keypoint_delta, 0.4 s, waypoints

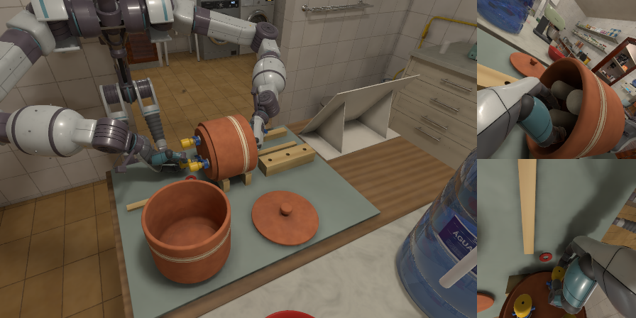R -159 579 669, 97 17 15, -22 87 44, 10, tips 24 36 133, 26 77 135, 9 55 79. L -22 570 732, -86 37 -36, -43 -14 89, 41, tips 21 -28 153, 30 -89 154, 6 -90 155. Base. Camera 656, 1 64 77, 100 -2 0

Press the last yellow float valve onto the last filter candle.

R507501502497509505501491496t502516494i504484492m500500500 L501499501507502486494498513t502477494i499517496m500509497 B500500500
